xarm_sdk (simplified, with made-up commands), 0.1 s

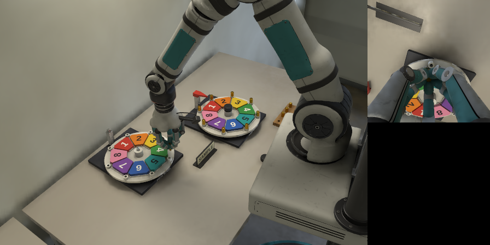R 504 1 114, 0 -1 -100, 70 71 -1, 6, tips 0 -10 146, 10 -3 146, 6 9 146, -7 9 146, -10 -4 146. Base. Camera 13 726 912, 40 -67 -63, -89 -46 -7
arm.set_servo_cartesian([503.9, 1.5, 113.7, -179.5, 0.3, 135.4])
arm.set_gripper_position(33)
arm.move_thumb(0.0, -10.3, 145.9)
arm.move_index(9.9, -3.1, 146.3)
arm.move_middle(6.2, 9.4, 145.6)
arm.move_ring(-7.1, 9.3, 145.7)
arm.move_little(-10.4, -4.1, 146.3)
base.move(0.0, 0.0, 0.0)

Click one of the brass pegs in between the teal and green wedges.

arm.set_servo_cartesian([510.7, 9.2, 102.2, -180.0, 0.3, 135.5])
arm.set_gripper_position(109)
arm.move_thumb(0.0, 13.5, 128.6)
arm.move_index(-22.0, 6.1, 118.4)
arm.move_middle(-12.2, -17.0, 119.6)
arm.move_ring(11.9, -16.8, 119.6)
arm.move_little(22.6, 7.4, 117.9)
base.move(-0.2, 0.0, 0.0)
